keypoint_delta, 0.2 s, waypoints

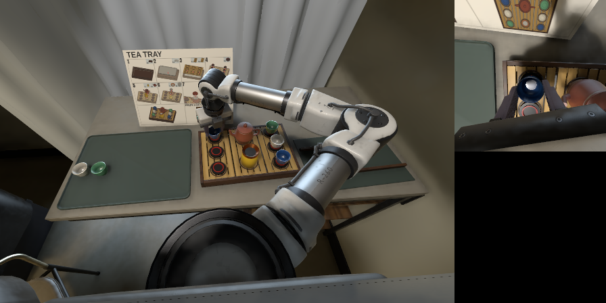R -50 522 468, -5 99 13, 93 0 38, 47. Base. Camera 606, 0 82 58, 100 0 0

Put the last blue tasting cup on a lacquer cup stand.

R500502500491500496509500504 B500500500
